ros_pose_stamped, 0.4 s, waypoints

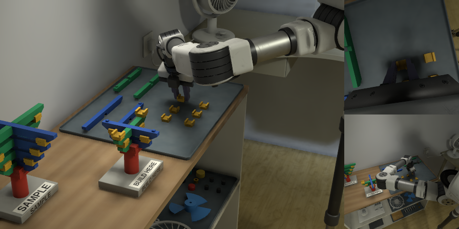R 624 -265 34, -15 -35 -93, -92 40 0, 25. Base. Camera 647 1374 814, 0 -89 -46, -100 -1 1
pose: {position: {x: 0.6236, y: -0.2645, z: 0.0343}, orientation: {x: 0.538, y: -0.821, z: 0.106, w: 0.160}}
gripper: {position: 0.0252}
base: {forward: 0.0000, left: 0.0000, turn_left: 0.000}

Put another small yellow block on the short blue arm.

pose: {position: {x: 0.6374, y: -0.1434, z: 0.1157}, orientation: {x: 0.713, y: -0.674, z: 0.140, w: 0.131}}
gripper: {position: 0.0002}
